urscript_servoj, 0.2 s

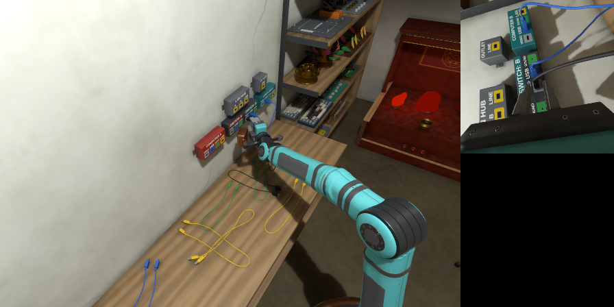R joints 21 10 104 25 -24 -112, 876 -360 254, 85 -52 -2, -1 2 -100, 24. Camera 213 449 1037, 52 -51 -68, -73 -68 -6
servoj([0.3723, 0.1702, 1.8071, 0.4333, -0.4248, -1.9564])
rq_move(200)

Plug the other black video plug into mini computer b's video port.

servoj([0.4003, 0.1035, 1.8554, 0.4820, -0.2792, -1.9133])
